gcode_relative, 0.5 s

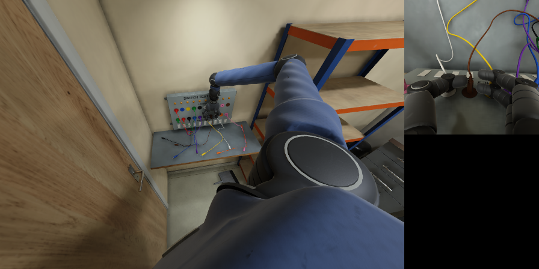R 706 -752 154, 8 -3 -100, 56 83 2, 17, tips 0 -19 158, 15 21 160, -15 20 160. Base. Head -44 46. Camera 113 -66 911, 49 -48 -73, -70 -72 0

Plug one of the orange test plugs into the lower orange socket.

G91 G1 X-57.9 Y-26.8 Z39.5 A-0.1 B0.3 C-1.1 S23.1
M100 (thumb) 0.0 2.8 -1.5
M100 (index) 0.0 -1.0 -0.5
M100 (middle) 0.0 -2.5 0.2
M100 (base) 0.0 -0.1 -0.1
